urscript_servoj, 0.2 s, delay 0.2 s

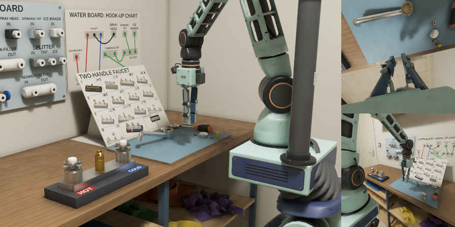R joints -31 13 -50 124 14 49 -29, 386 -95 123, 0 0 -100, 1 -100 0, 24. Torso joints 270. Base. Camera -403 1182 467, 55 -81 -21, -82 -57 1
servoj([-0.5334, 0.2316, -0.8739, 2.1601, 0.2381, 0.8505, -0.4990])
rq_move(210)
set_torso([0.270])
set_base([0.000, 0.000, 0.0000])

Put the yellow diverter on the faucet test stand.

servoj([-0.2392, 0.3423, -0.8501, 2.0825, 0.3380, 0.8627, -0.8117])
set_base([0.000, 0.000, -0.0001])
